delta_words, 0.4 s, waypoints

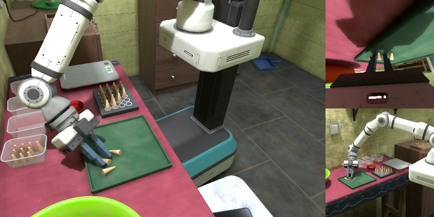R -136 485 397, 64 73 -25, 37 -1 93, 19. Base. Camera 506, 2 62 78, 100 -4 0

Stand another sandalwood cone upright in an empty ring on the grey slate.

R right 0 tipaway 0 close 10 B500500500
